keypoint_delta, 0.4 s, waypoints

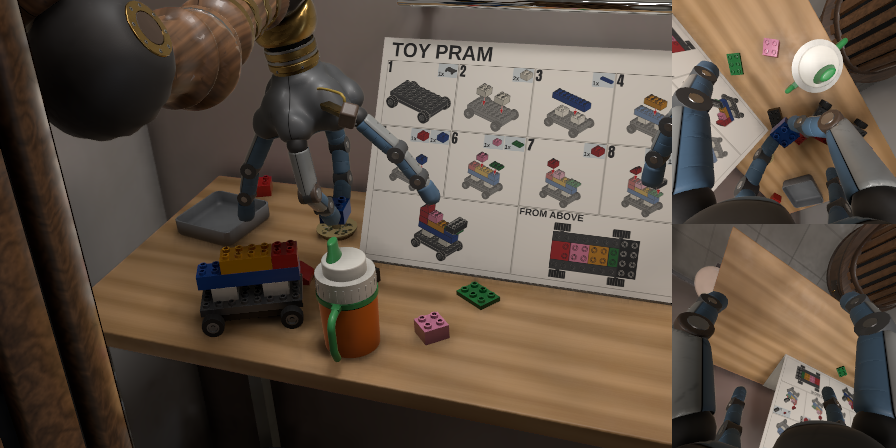R 365 495 880, 0 100 0, -78 0 62, 195, tips 0 -110 179, 109 0 179, 0 109 179, -109 0 179. L -60 576 1099, 15 99 -2, -27 2 -96, 25, tips 0 21 178, 120 0 176, 0 -23 178, -120 0 175. Base. Camera 716, -5 48 88, 99 10 0

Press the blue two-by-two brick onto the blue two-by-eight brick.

L403496492509500518490501491t500477486i497500501m500534478r504500502 B500500500
